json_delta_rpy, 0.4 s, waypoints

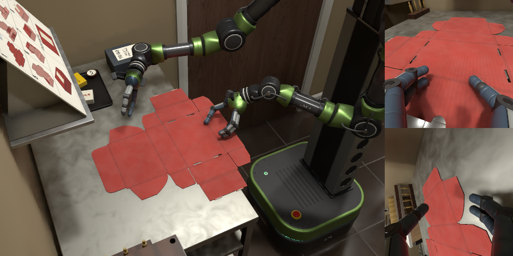R 797 -203 923, 53 57 -62, -25 -60 -76, 72, tips 0 -45 146, 12 44 147, -12 44 146. L 521 -29 882, 84 24 -49, 21 -97 -12, 72, tips 0 45 146, 12 -44 147, -12 -45 147. Base. Camera 1041 884 2013, -29 -61 -74, -90 43 0

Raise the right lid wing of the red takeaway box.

{"right": {"position": {"x": 8.3, "y": 29.3, "z": -15.0}, "rotation": {"roll": -0.1, "pitch": -0.3, "yaw": 0.2}, "grip": 0.58, "thumb": {"thumb_x": 0.0, "thumb_y": -0.3, "thumb_z": 0.0}, "index": {"index_x": 0.0, "index_y": 0.3, "index_z": 0.0}, "middle": {"middle_x": 0.0, "middle_y": 0.1, "middle_z": -0.1}}, "left": {"position": {"x": 0.0, "y": 0.0, "z": -12.0}, "rotation": {"roll": 0.0, "pitch": 0.0, "yaw": -0.1}, "thumb": {"thumb_x": 0.0, "thumb_y": 0.2, "thumb_z": 0.0}, "index": {"index_x": 0.0, "index_y": -0.3, "index_z": 0.0}, "middle": {"middle_x": 0.0, "middle_y": 0.3, "middle_z": 0.0}}, "base": {"forward": 0.3, "left": -0.3, "turn_left": 0.0}}
